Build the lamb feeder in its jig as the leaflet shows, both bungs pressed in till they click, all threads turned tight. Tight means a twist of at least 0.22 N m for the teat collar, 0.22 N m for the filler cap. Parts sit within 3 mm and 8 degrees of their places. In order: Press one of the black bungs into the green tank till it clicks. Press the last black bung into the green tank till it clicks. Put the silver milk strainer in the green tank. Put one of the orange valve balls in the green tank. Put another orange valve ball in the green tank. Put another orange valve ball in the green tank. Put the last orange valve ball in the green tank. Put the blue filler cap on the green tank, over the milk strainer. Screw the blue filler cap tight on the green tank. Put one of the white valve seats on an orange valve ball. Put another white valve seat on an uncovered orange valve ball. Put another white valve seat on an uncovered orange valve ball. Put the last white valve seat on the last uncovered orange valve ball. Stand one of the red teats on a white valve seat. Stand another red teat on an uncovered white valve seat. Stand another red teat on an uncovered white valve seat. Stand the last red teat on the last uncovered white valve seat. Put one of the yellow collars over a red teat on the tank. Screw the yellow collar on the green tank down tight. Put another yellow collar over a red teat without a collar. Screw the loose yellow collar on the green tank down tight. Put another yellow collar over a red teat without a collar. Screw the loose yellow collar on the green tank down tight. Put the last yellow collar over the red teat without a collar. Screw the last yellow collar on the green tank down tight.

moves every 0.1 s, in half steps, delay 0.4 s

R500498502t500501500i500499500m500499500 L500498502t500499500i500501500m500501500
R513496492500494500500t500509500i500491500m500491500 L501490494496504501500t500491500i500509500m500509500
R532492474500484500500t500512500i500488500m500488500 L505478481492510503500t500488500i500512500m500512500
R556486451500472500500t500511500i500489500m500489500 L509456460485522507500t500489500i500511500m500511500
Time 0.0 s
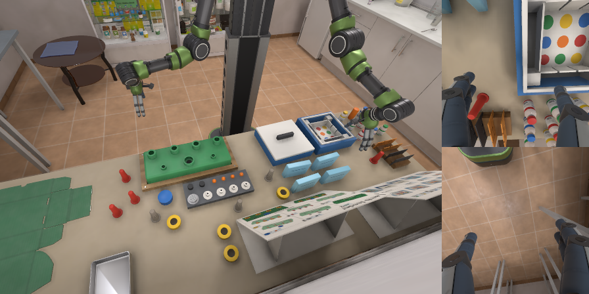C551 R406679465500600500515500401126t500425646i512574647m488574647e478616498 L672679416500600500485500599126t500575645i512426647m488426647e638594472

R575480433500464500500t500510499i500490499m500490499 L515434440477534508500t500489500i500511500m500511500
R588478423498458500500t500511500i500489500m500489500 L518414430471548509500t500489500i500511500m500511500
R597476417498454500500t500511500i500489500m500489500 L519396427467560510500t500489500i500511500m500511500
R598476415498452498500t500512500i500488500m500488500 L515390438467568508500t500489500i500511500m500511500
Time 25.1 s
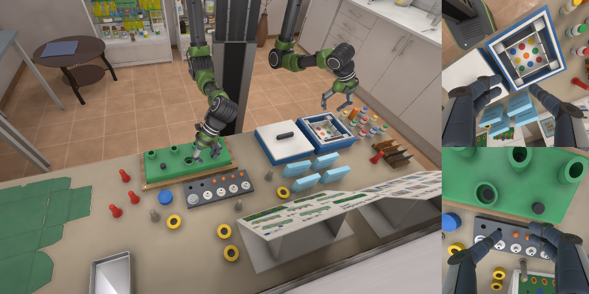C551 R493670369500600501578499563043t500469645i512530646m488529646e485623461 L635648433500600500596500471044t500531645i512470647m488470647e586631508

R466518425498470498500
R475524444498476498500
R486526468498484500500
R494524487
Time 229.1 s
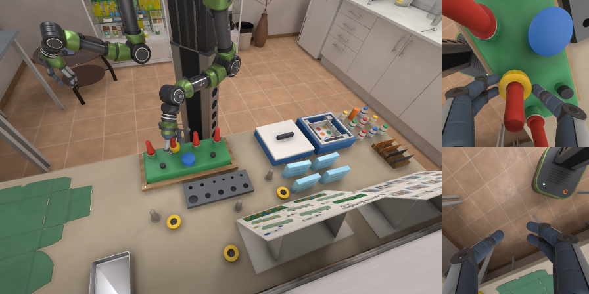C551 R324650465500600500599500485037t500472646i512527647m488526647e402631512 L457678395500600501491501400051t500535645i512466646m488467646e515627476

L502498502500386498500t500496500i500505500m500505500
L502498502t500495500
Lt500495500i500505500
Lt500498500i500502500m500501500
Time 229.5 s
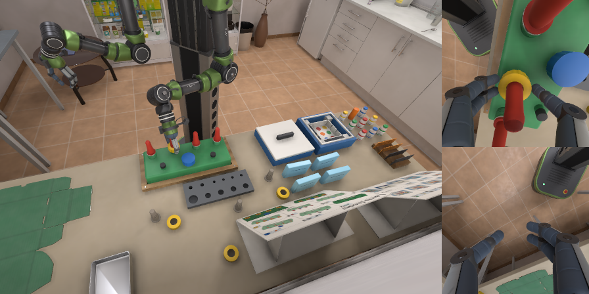C551 R324650465500600500599500485037t500472646i512527647m488526647e402631512 L457678395499600500563500422053t500536645i512466646m488465646e508629466

L500498502502522500500t500491498i500507499m500506499
L500500502502564500500t500485496i500512497m500511498
L500500502500602500500t500483495i500514496m500512497
L500500502500622500500t500482495i500515496m500513497
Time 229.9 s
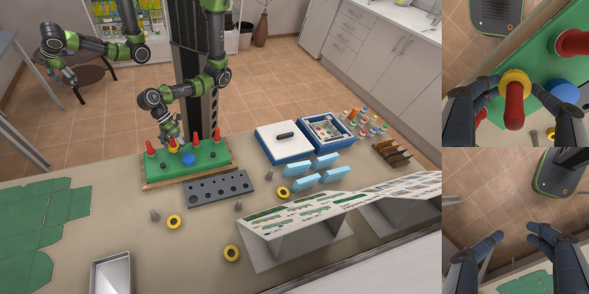C551 R324650465500600500599500485037t500472646i512527647m488526647e402631512 L457678395500600499588500452047t500532646i512468647m488469646e504630462

L500498502498630500500
L500498502498632500500t500483496i500514497
L500498502498632502500t500484496m500512498
L500498502498630502500
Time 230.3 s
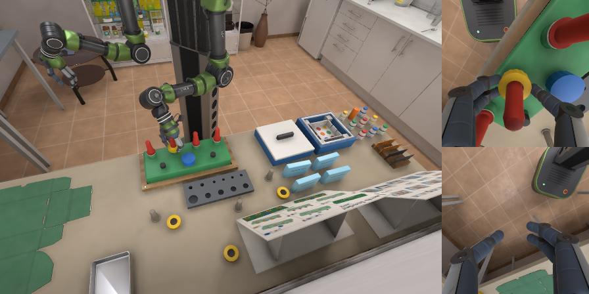C551 R324650465500600500599500485037t500472646i512527647m488526647e402631512 L456678395500600500566500425044t500531645i512470646m488471646e509629467

L500498500496610503500
L500498498496572503500i500513497m500511497
Lt500485496
hold
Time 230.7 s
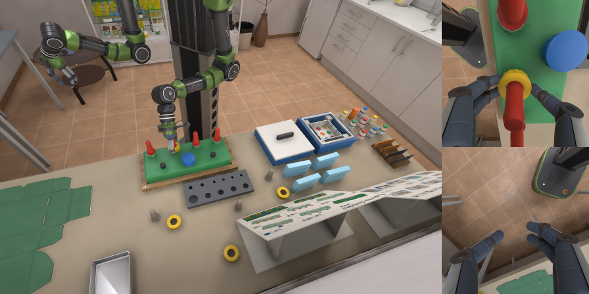C551 R324650465500600500599500485037t500472646i512527647m488526647e402631512 L456678395501600501497501400043t500531645i512470646m488471646e515626477

L502498500
hold
hold
hold
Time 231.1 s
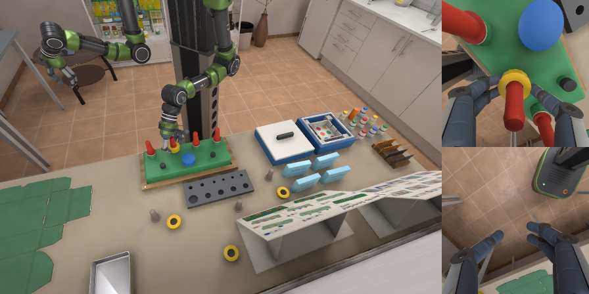C551 R324650465500600500599500485037t500472646i512527647m488526647e402631512 L456678395500600500458500409044t500530645i512469646m488471646e514626480

L502498502500502500500t500488497i500511498m500509498
L502498502500504500500t500495499i500504499m500504499
Lt500501500i500499500m500499500
L500498502500498500500t500502500i500498500m500498500
L502498502500464500500t500503500i500497500m500497500
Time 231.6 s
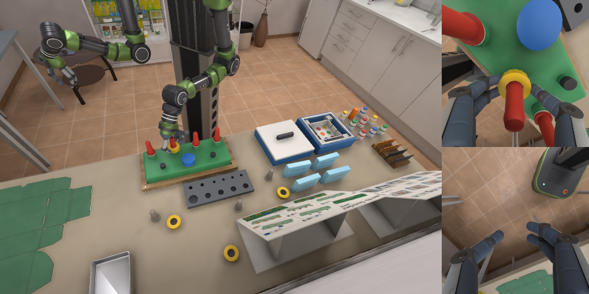C551 R324650465500600500599500485037t500472646i512527647m488526647e402631512 L456678395500600500458500409044t500530645i512469646m488471646e514626480

L502500502500424500500m500497500
L502500502500390500500t500502500
L502498500498374500500
L502498500498366498500
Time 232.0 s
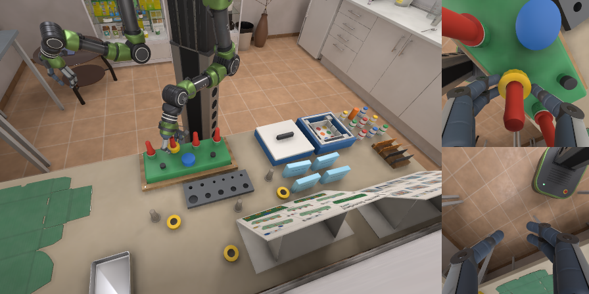C551 R324650465500600500599500485037t500472646i512527647m488526647e402631512 L456678395500600500458500409048t500533645i512467647m488469646e514626480

L502498500498364498500
L500498500498362498500
L500498502500366498500t500498500i500502500m500502500
L500498502500400498500t500496500i500505500m500505500
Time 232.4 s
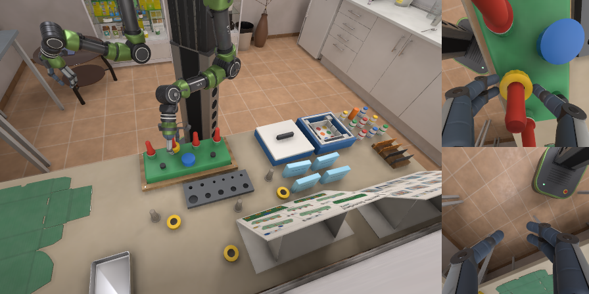C551 R324650465500600500599500485037t500472646i512527647m488526647e402631512 L457678395500600501515501401052t500535645i512466646m488466646e513628473

Lt500496500
Lt500500501i500501500m500500501
L503498504502498500500t500495499i500503499m500503499
L502500502502534500500t500488497i500508498m500508498
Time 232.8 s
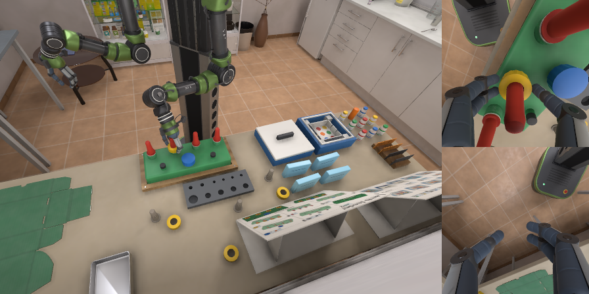C551 R324650465500600500599500485037t500472646i512527647m488526647e402631512 L457678395500600499580500439051t500535645i512466647m488467646e505630464

L500500502502576500500t500482495i500512497m500513497
L500500502500610500500t500484496
L500498502500626502500t500483496i500513497m500514497
L500498502498632502500m500513497
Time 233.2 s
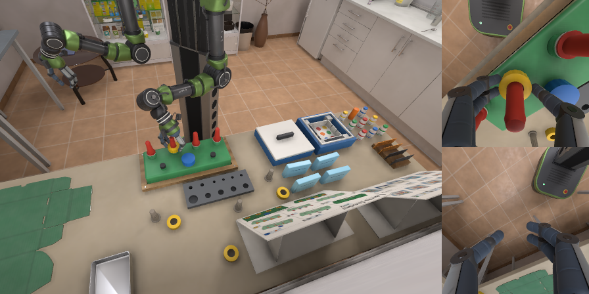C551 R324650465500600500599500485037t500472646i512527647m488526647e402631512 L457678395500600499588499452046t500533645i512469646m488469646e504630463

L498498502498634502500
L498498502498632500500
L498498500498628502500t500485497i500512498m500512498
L500498500496600503500t500493499i500505499m500505499
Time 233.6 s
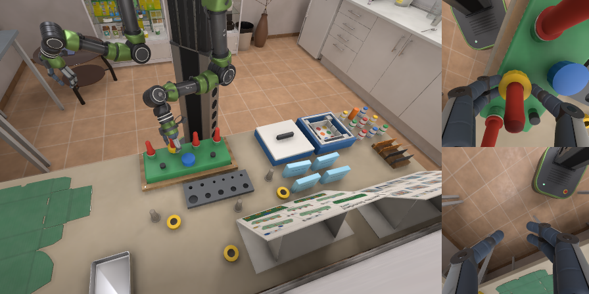C551 R324650465500600500599500485037t500472646i512527647m488526647e402631512 L457678395500600501546501411044t500531645i512470646m488470646e512628470

L500498500496564503500t500501500i500499500m500499500
Lt500502500i500498500m500498500
Lt500503500i500498500m500498500
L502498500500476502500i500498500m500498500
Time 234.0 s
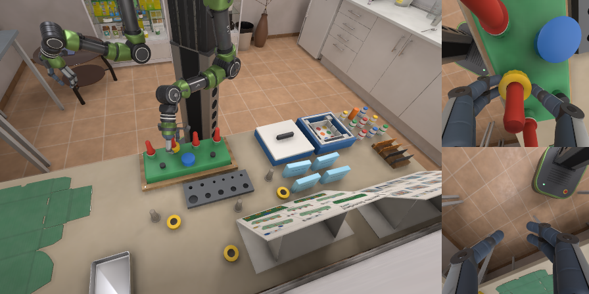C551 R325650465500600500599500485037t500472646i512527647m488526647e402631512 L456678395501600501474502403044t500531645i512470646m488470646e515626479

L502500500500434500500
L502500502500398500500
L500500500500378500500t500501500i500499500m500499500
L502496500498368500500m500499500
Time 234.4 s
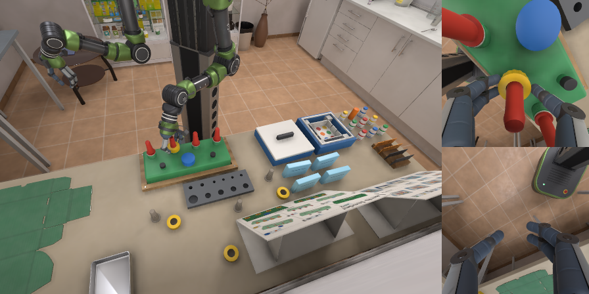C551 R324650465500600500599500485037t500472646i512527647m488526647e402631512 L456678395500600500456500410049t500534645i512467646m488468646e514625480

L502498500498364498500i500499500
L502498500498362498500m500499500
L500498500500362498500
L500498500500386498500t500496500i500505500m500505500
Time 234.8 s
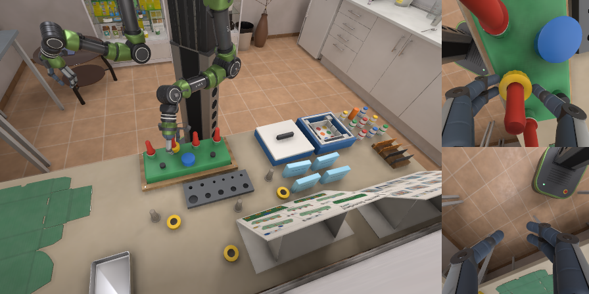C551 R324650465500600500599500485037t500472646i512527647m488526647e402631512 L456678395500600501509501400051t500535645i512466646m488466646e514627473

Lm500505500
L502498502t500496500
Lt500498500i500501500m500501500
L503498504502522500500t500492499i500506499m500506499
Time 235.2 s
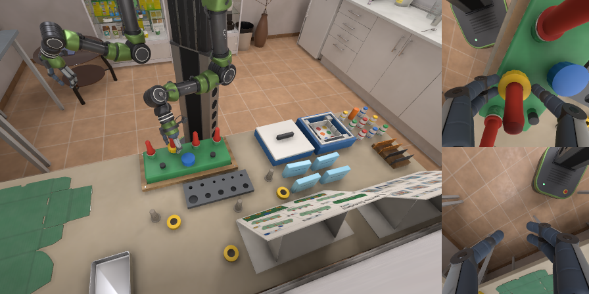C551 R324650465500600500599500485037t500472646i512527647m488526647e402631512 L457678395499600499576500435052t500535645i512466646m488466646e505630464

L502500502502564500500t500485497i500512498m500511498
L500500502500602500500t500483496i500514497m500513497
L500500502500624500500t500483496i500515497m500514497
L501500504498632500500i500516497m500514497
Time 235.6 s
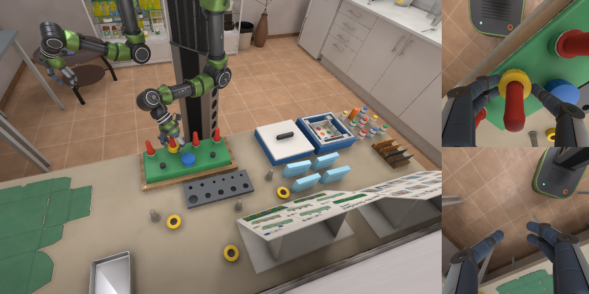C551 R324650465500600500599500485037t500472646i512527647m488526647e402631512 L456678395500600499588499452047t500532645i512468647m488469647e504630462

L503500504498634500500
L502500502498632502500i500515497m500513497
L502500502498630502500
L502498500496610503500t500485496i500513497m500512497
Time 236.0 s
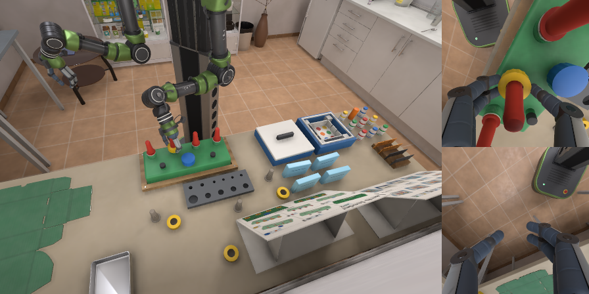C551 R324650465500600500599500485037t500472646i512527647m488526647e402631512 L456678394500600501551500414044t500531645i512469646m488470646e511628469

L502498500496572503500
hold
hold
hold
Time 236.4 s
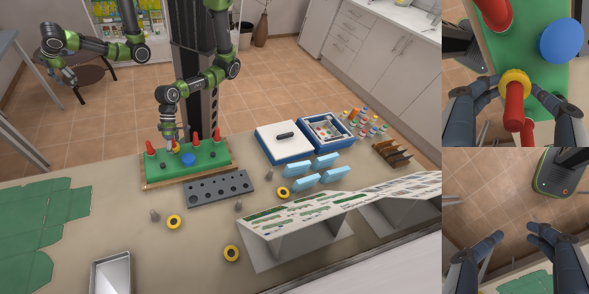C551 R324650465500600500599500485037t500472646i512527647m488526647e402631512 L456678395500600501480501402044t500531645i512469647m488471646e515626478

hold
hold
L502498500500504500500t500488497i500511498m500509498
L502498500500506500500t500496499i500504499m500504499
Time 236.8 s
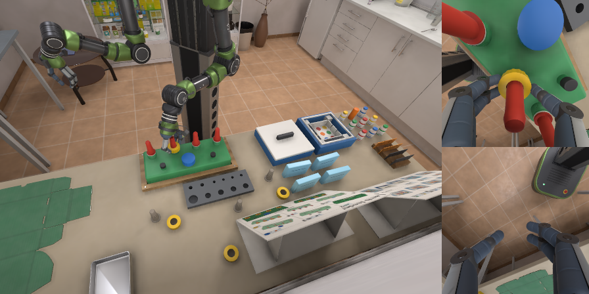C551 R324650465500600500599500485037t500472646i512527647m488526647e402631512 L456678395500600500458500409044t500531645i512469647m488471646e514625480

Lt500501500i500499500m500499500
L502498502500496500500t500502500i500498500m500498500
L502500502500462500500t500503500i500497500m500497500
L502500502500424500500t500503500
L502500502500392500500m500498500
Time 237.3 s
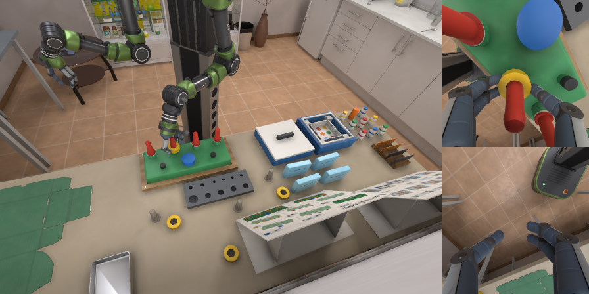C551 R324650465500600500599500485037t500472646i512527647m488526647e402631512 L456678395500600500457500410045t500531645i512468647m488470646e514626481

L502498500498374500500
L500498500498366498500
L500498500498362498500
L500498500500362498500m500499500
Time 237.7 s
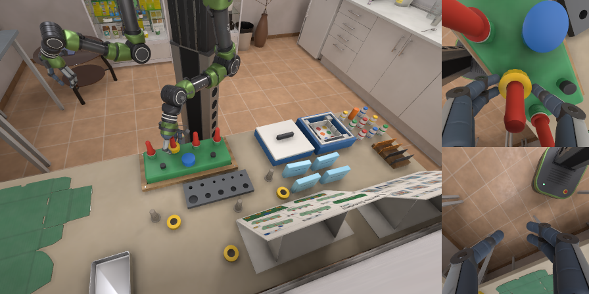C551 R324650465500600500599500485037t500472646i512527647m488526647e402631512 L456678395500600501479501402052t500535645i512466647m488467646e515626477

L502498500500366498500t500498500i500503500m500502500
L502498502500400498500t500495500i500505500m500505500
Li500505500
Lt500499500i500504500m500504500
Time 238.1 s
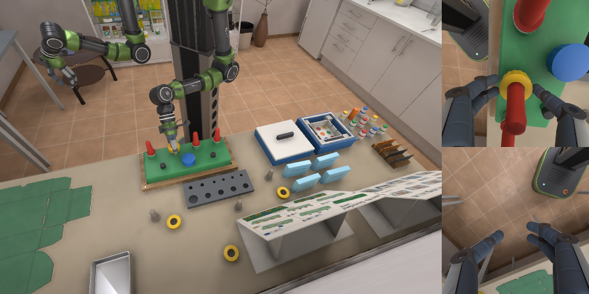C551 R324650465500600500599500485037t500472646i512527647m488526647e402631512 L457678395499600500552500414053t500535645i512465647m488466646e509629468

L501500504502498500500t500495499i500504499
L500500502502534500500t500488497i500508498m500507498
L500500502502576500500t500482495i500513497m500512497
L500500502500610500500
